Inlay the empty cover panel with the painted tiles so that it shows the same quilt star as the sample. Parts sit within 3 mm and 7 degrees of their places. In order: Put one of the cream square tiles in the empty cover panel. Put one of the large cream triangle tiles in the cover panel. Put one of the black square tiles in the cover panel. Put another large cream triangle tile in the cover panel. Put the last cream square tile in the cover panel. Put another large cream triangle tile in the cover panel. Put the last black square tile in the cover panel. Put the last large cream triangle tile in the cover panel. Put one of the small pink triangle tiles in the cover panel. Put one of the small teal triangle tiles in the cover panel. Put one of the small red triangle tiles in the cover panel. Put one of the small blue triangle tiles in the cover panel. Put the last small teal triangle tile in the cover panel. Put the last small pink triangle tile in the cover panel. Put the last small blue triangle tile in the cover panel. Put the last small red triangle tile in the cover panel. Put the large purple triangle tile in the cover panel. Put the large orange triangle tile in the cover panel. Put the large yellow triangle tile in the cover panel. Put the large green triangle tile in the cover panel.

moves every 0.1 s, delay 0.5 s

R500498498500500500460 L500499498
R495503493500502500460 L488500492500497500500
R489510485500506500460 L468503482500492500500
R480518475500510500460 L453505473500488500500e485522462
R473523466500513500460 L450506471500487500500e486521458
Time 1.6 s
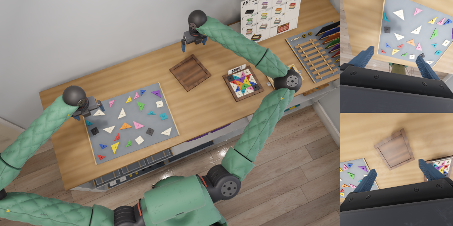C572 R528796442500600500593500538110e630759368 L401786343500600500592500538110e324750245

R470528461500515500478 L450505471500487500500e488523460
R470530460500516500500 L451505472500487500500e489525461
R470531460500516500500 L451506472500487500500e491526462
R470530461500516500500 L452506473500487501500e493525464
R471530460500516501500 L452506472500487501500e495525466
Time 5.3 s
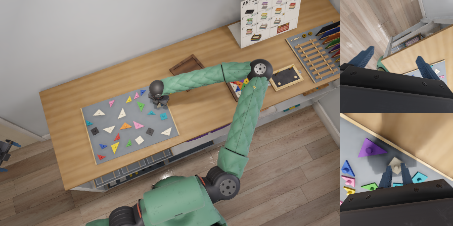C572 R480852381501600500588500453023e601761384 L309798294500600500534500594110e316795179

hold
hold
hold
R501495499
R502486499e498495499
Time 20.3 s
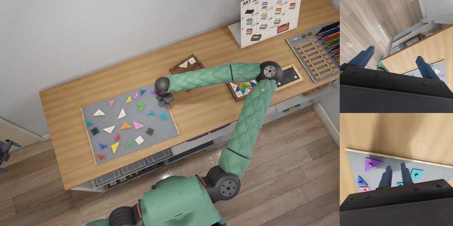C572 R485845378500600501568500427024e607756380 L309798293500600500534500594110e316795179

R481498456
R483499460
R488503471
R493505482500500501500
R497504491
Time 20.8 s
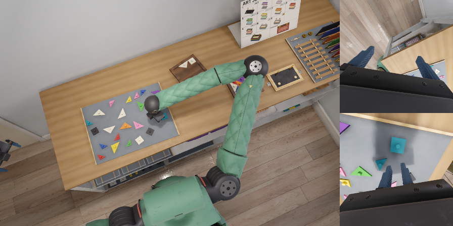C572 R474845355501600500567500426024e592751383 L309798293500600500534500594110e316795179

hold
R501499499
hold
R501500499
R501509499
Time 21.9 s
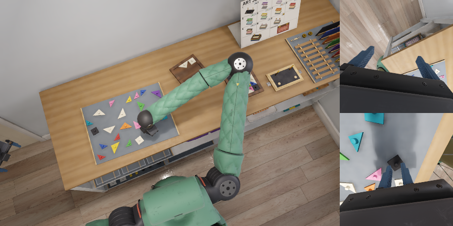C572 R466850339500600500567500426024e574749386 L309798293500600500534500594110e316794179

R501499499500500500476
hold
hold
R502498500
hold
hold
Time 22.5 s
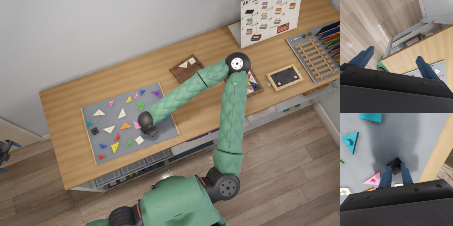C572 R466853339500600500567500426024e573750386 L309798293500600500534500594110e316794179

R501498499
R501490499
R501481501
R505479511500502500500
R511483522500504500500
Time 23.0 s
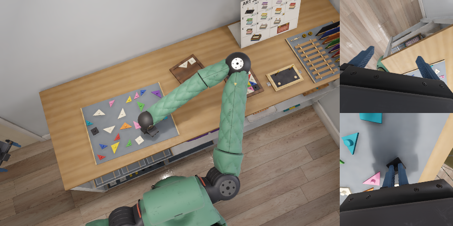C572 R467853339500600500567500426011e573750386 L309798293500600500534500594110e316794179

R517489536500505500500e532505496
R520495544500506500500e534508496
R522498549500507500500e535511496
R522499549501507500500e531512497
R522499549501507500500e528511496
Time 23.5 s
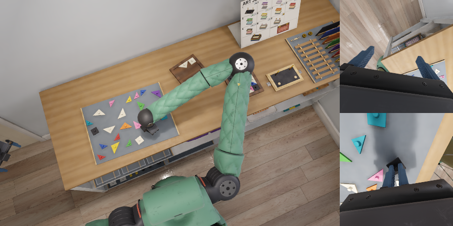C572 R468846342500600500566500425011e576747385 L309798293500600500534500594110e316794179

R522499549500507500500
R522499548500507500500
R522499549501508500500
R521499549501507500500e515509497
R522498549501507499500e513506497
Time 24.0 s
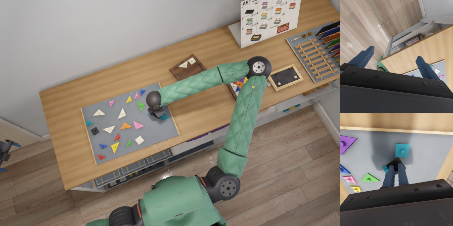C572 R478845365500600500557500418011e596751382 L309798293500600500534500594110e316795179

R522498549500507500500e511508498
R522499548500507500500
R522499548501507500500
R522499549501507500500
R521499549501507500500e501506502
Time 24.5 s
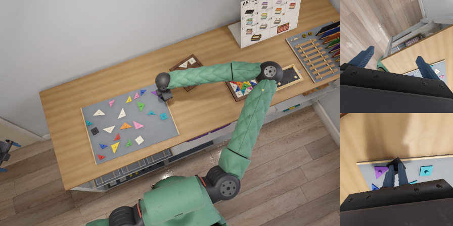C572 R490845394500600500545500411011e612758378 L309798293500600500534500594110e316795179

R521499548501507500500e499504502
R520498543501507500500
R517500537500506500500
R513504528500504500500
R509508518501502500500
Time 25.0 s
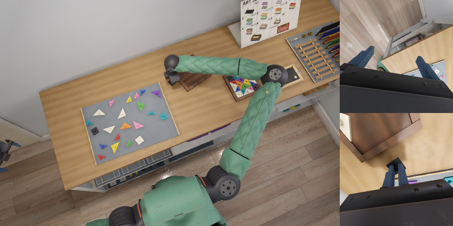C572 R501845419500600499533499406011e618763377 L309798293500600500534500594110e316795178

R505506508501501500500
hold
hold
hold
R500505500
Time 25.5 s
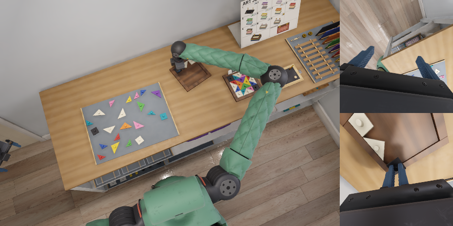C572 R509847437500600499524500403011e618765378 L309798294500600500534500594110e316795178

R500511500
R500512500
R500508500
R498504500
R497502501
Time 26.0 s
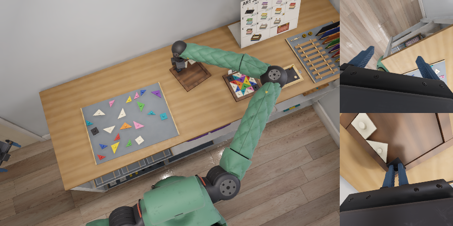C572 R509848437500600500524500403011e618766378 L309798293500600500534500594110e316795178

R498500501e489498505
R500500500500500500510
R501499499500500500506
hold
R501499500
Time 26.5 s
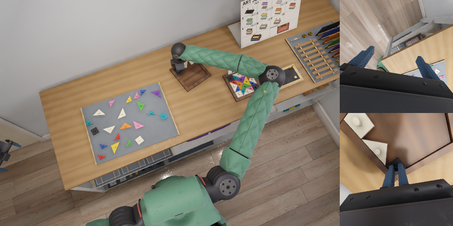C572 R508853438500600500524500403011e617768380 L309798293500600500534500594110e316795178

R501497500
R501489499
R500481498500500500507
R492479491
R482482483
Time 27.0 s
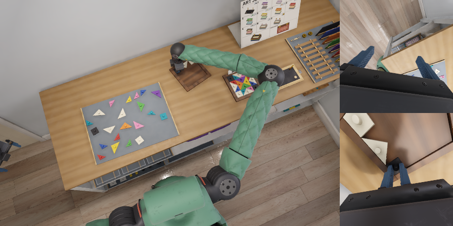C572 R507853438500600500524500403017e616767380 L309798293500600500534500594110e316795178

R471489474e479489506
R464495467500501500500
R460498464
R460499463
R460499462e465491510
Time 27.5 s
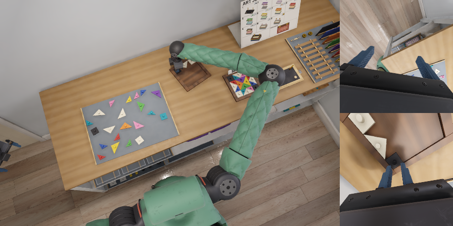C572 R504846435500600500524500403024e615764379 L309798293500600500534500594110e316795178

R460499462e463490509
R460498463e461492509
R459499463500501501500e459494509
R459499463e458493508
R460499463
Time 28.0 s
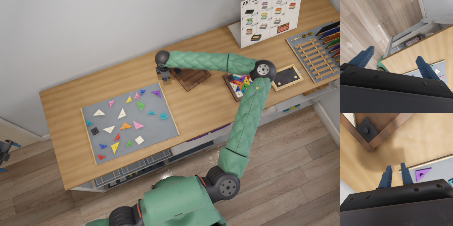C572 R485845419501600500523500403024e605760382 L309798293500600500534500594110e316795178

R460498463
R460498462
R460499463e451494503
R460499463500501500500
R460498464
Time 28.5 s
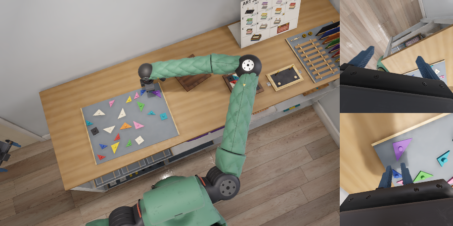C572 R461845398500600500522500402024e583753386 L309798293500600500534500594110e316795179

R460499463
R464499467e454499498
R470499471e459498496
R478502478
R486505486
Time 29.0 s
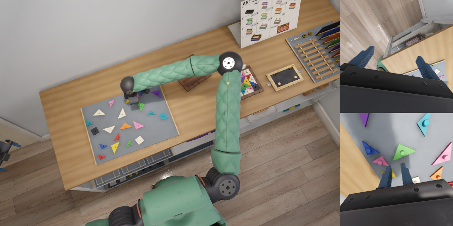C572 R442844381501600500521500402024e565750387 L309798293500600500534500594110e316795179

R494504494
R499500498
hold
R501498499
hold
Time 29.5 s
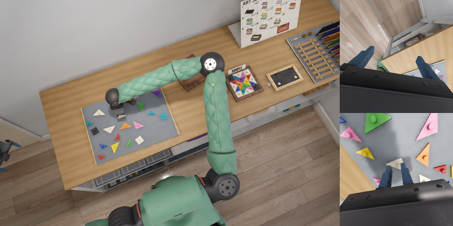C572 R426846367501600500521500402024e545747386 L309798293500600500534500594110e316795179

hold
R501509500
R501517500
R501516499
R501508500
R501502499
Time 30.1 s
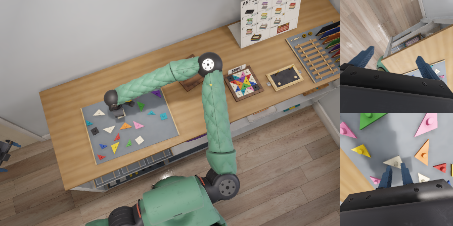C572 R424846366500600500521500402024e542748386 L309798293500600500534500594110e316795179

R502500499
hold
R501499500
R501499500500500500476
hold
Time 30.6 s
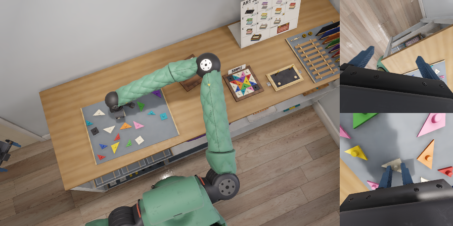C572 R424852366500600500521500402024e541751387 L309798294500600500534500594110e315794179

hold
hold
R501497499
R501488499
R502480501
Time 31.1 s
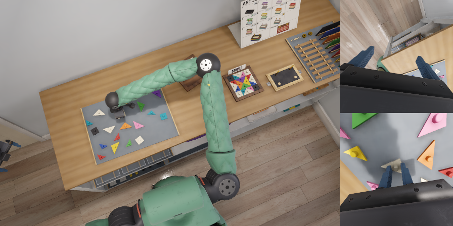C572 R424853366500600500521500402012e541752387 L309798293500600500534500594110e316795179

R511479507500497500500e510494499
R522483514500494500500
R535489521500490500500
R543495527500487500500
R546498530500486500500e545513506
R547498531500486500500e545511503
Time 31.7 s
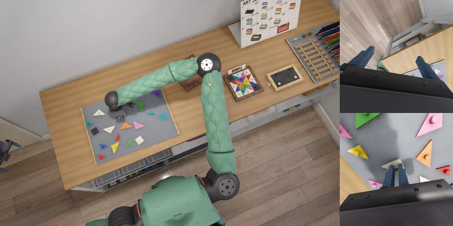C572 R425848366500600500522500402011e544749386 L309798293500600500534500594110e315795179

R546498528500486500500e543511501
R547499529500485500500e544513500
R547499530500486500500e542514499
R546499530500486500500e540514497
R546499529500486499500e539514496
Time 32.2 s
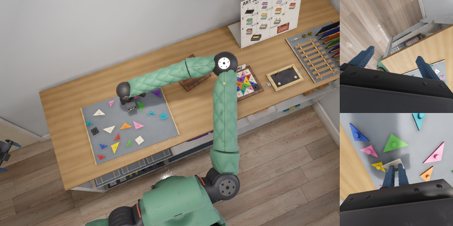C572 R442845378500600500539500408011e562751388 L309798294500600500534500594110e315794179

R546499529500486499500e538513494
R545498529500486500500e537513493
R546498530501486500500e536514492
R547499530501486500500e535514491
R546499530500486500500e532513490
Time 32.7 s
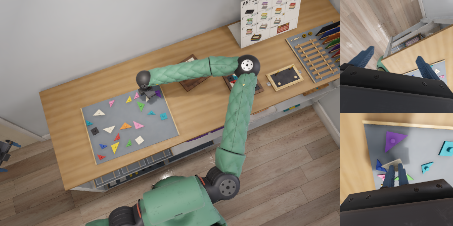C572 R465845393499600500561500421011e588756386 L309798293500600500534500594110e316794178

R547499530500486500500
R546499529500486499500
R543499527500487499500
R536500523500489500500e519509492
R526504517501492500500
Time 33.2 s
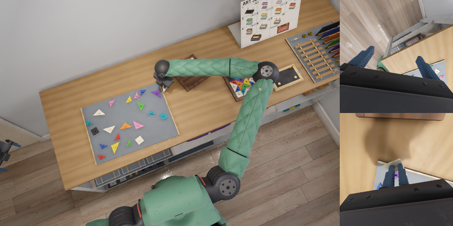C572 R491845410500600500581500441011e614764380 L309798293500600500534500594110e316795178

R518508511501495500500
R509506505500497500500
R504502502500499500500
hold
hold
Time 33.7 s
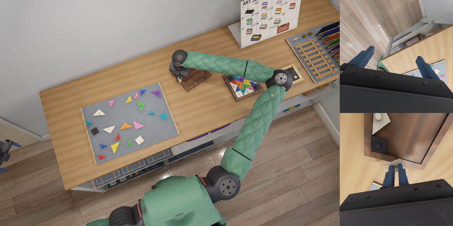C572 R512845424500600500592500461011e628770374 L309798293500600500534500594110e316795178

R501505499500499500500
R500511500
R500512500500499500500
R501509499
R500505498
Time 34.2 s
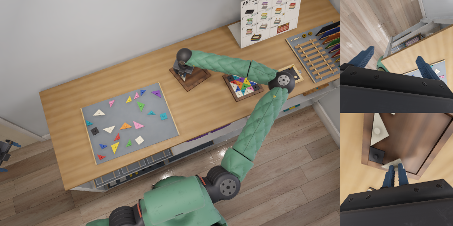C572 R516847426500600500593500464011e629772373 L309798293500600500534500594110e316795178

R499502498
hold
R500500500500500500510
R500499500500500501506
hold
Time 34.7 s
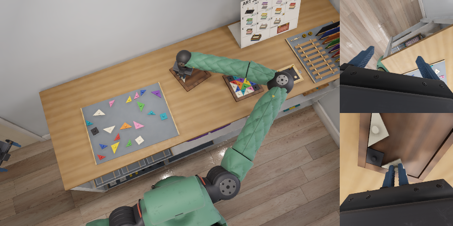C572 R515853426500600500594500465011e629774374 L309798294500600500534500594110e316795178

R501499499
R502498499
R502489500
R500480498500500500507e495492501
R495478489e493488501
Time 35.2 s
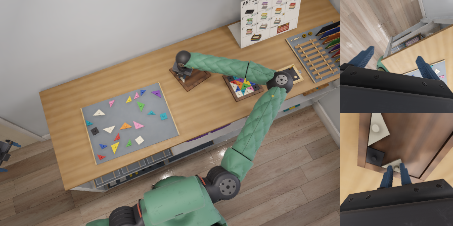C572 R514853426500600500594500465017e628774375 L309798293500600500534500594110e316795178

R488483478
R480490467
R475495459500499500500
R474498455e481490508
R474499455
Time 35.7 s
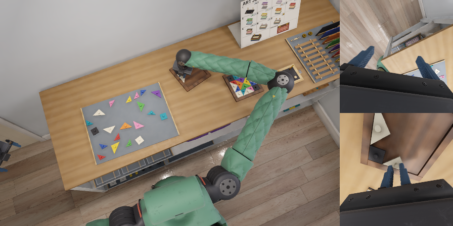C572 R514848425500600500594500465019e629772374 L309798293500600500534500594110e316795178

R472498453
R473499454
R473499455500499500500e472490511
R473500454e469489511
R472499453e466490512
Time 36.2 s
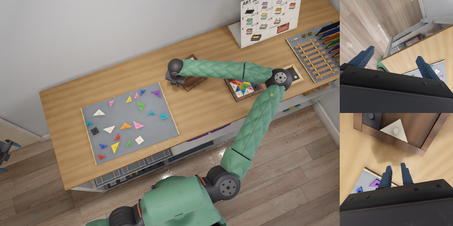C572 R502844406500600500594500466024e624767375 L309798293500600500534500594110e316795178

R473499454e465489511
R473498454499499501500e462488510
R473499454
R473498454
R473499454
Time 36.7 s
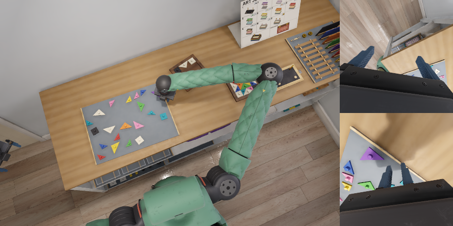C572 R486845381501600501594500467024e609761381 L309798293500600500534500594110e316795179

R472499454500499500500e450489508
R473499454e448488506
R472498454e447489504
R473499454e448491503
R476500458e451493501
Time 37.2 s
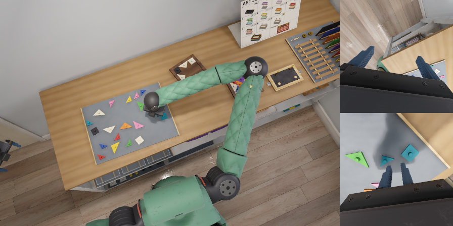C572 R471844357500600500595500468024e589755385 L309798293500600500534500594110e316795179

R479499464499499501500e456495499
R485502474e466500500
R491505483
R497504492
R500501497
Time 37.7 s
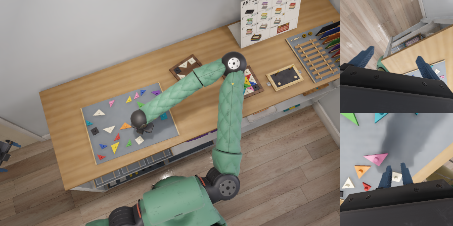C572 R457845334501600501595500469024e563748386 L309798293500600500534500594110e315794179

R501499499500500500500
hold
R501500500
R501508499
R501517499
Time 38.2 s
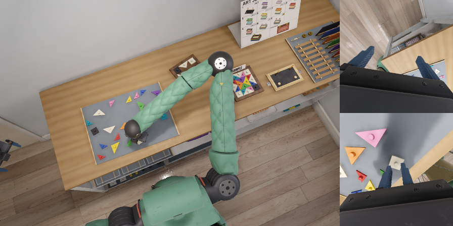C572 R452846326500600500595500469024e554747386 L309798294500600500534500594110e315794179

R501516499
R501508500
R501502499
R501500499
hold
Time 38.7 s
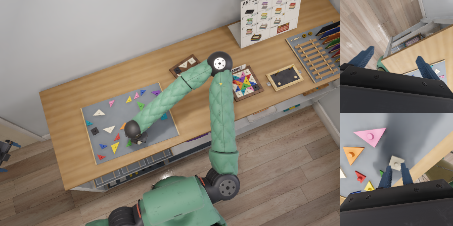C572 R452849326500600500595500469024e553748387 L309798293500600500534500594110e315794179

R501499500500500500476
hold
hold
hold
R501497499
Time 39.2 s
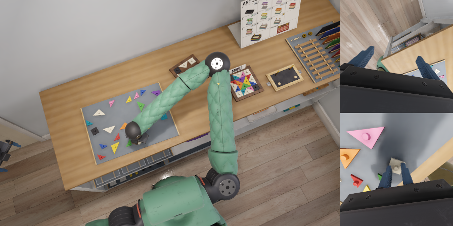C572 R452853326500600500595500469024e551751388 L309798293500600500534500594110e316794179

R501489499
R502481501
R509479510e517492497
R518483520
R528489533500501500500
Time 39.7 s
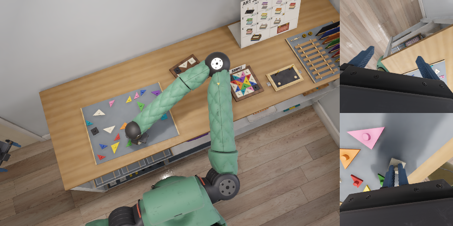C572 R452853326500600500595500469011e551751388 L309798293500600500534500594110e315794179

R535495541e553510501
R538498545500501500500e557513499
R537498544e554514497
R537499544501501500500e552515495
R538498546e551514492
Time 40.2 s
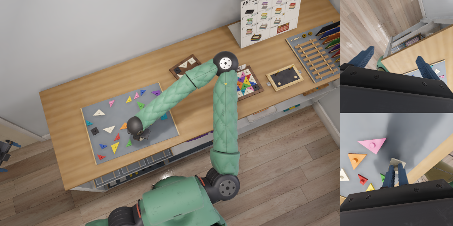C572 R458845334500600500595500469011e565748387 L309798293500600500534500594110e315794179

R538499546e549516491
R538499546500501500500e546515489
R538499545
R537499545501501500500
R537499544501501499500
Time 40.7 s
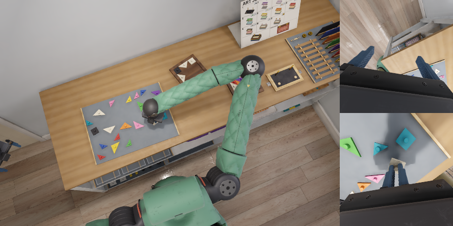C572 R477845357500600500595500468011e596755384 L309798293500600500534500594110e316795179

R537499544e531513488
R537499545e528512488
R537498545500501500500e526512488
R537499545e524513489
R538499545501501500500e520512490
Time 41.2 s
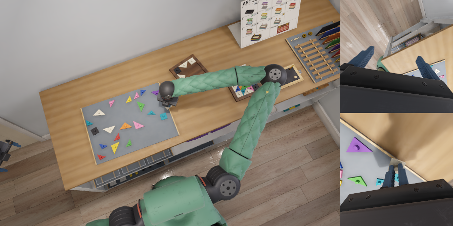C572 R496845381500600500594500466011e620764376 L309798293500600500534500594110e316795179

R534499540501501500500e515510492
R529500534e510508495
R522504526e505507498
R514508517
R508507508
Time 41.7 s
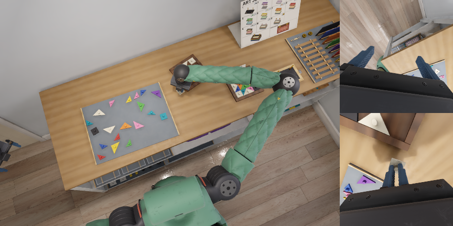C572 R515845404500600499594500465011e635770369 L309798293500600500534500594110e316795178

hold
hold
hold
hold
R501505499
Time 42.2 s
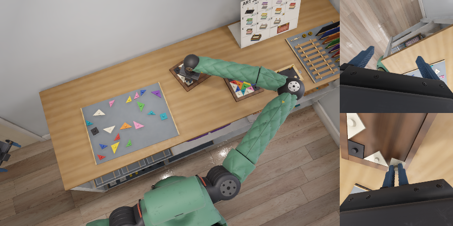C572 R525847416500600500593500464011e640774366 L309798293500600500534500594110e316795178

R500511499
R501513499
R501509499
R500505496
R499502494
R499500496
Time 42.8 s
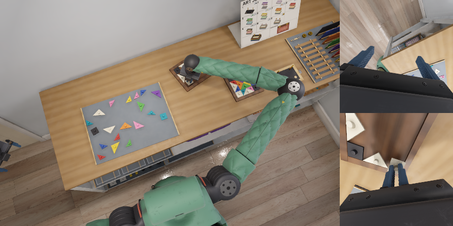C572 R525849416500600500593500464011e640775367 L309798293500600500534500594110e316795179

R500500498500501500510
R501500499500500500506
R501499499500500500500
R501499500
hold
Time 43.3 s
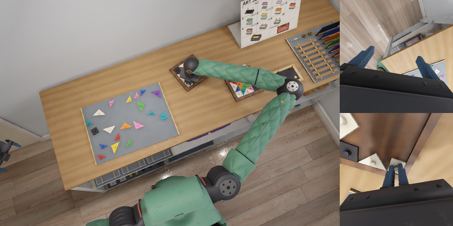C572 R524853415500600500593500465011e640776367 L309798293500600500534500594110e316795178

hold
R501497499
R501489499
R499481499500500500507
R490479496e490488505
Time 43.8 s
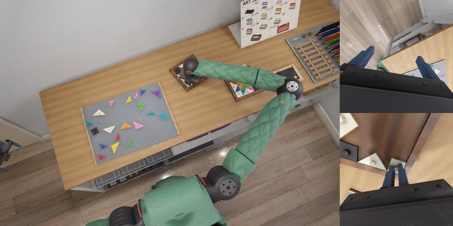C572 R524853415500600500593500464012e640776367 L309798293500600500534500594110e316795178

R478483491e480485511
R463489486e469484518
R454495483e460487523
R450498481e455487524
R450499481500501501500e454489523
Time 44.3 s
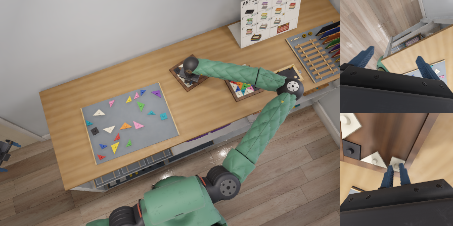C572 R524849415500600500593500464017e640775367 L309798293500600500534500594110e316795178

R450499481e452489522
R451499481e451490520
R450499481e448492519
R450498481e447492517
R449498481
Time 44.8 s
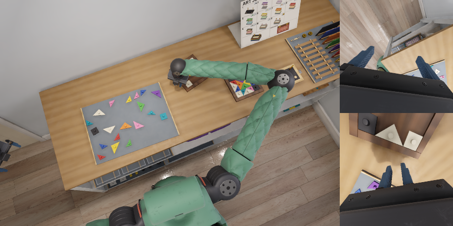C572 R502845407501600500593499464024e620766377 L309798294500600500534500594110e316795179

R451499481
R451499482500501500500e446496512
R451499482e444496510
R451498482e445497508
R450499480500500501500e444499506
